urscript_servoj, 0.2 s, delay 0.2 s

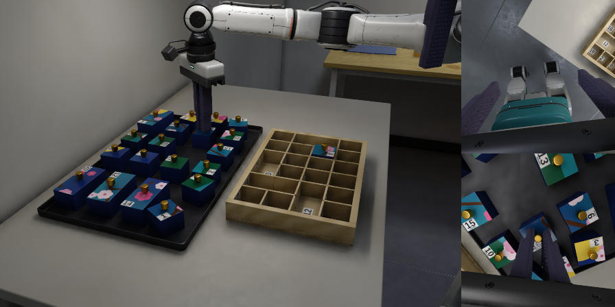R joints 44 78 -34 60 77 -95 -35, 379 -680 60, 0 0 -100, 19 -98 0, 12. L joints 137 4 -88 84 -43 98 -95, 301 -53 362, 0 0 -100, 0 -100 0, 128. Torso joints 363. Base. Camera 670 203 484, -33 -81 -48, -92 38 -1
servoj([0.7666, 1.3675, -0.5874, 1.0426, 1.3449, -1.6616, -0.6053]) # right
rq_move(230) # right
servoj([2.3912, 0.0622, -1.5399, 1.4736, -0.7571, 1.7063, -1.6554]) # left
rq_move(0) # left
set_torso([0.363])
set_base([0.000, 0.000, 0.0000])

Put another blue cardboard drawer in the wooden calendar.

servoj([0.8772, 1.3927, -0.5419, 1.1176, 1.3137, -1.8204, -0.5062]) # right
rq_move(254) # right
servoj([2.3913, 0.0629, -1.5397, 1.4746, -0.7570, 1.7061, -1.6551]) # left
set_base([0.000, 0.000, -0.0003])
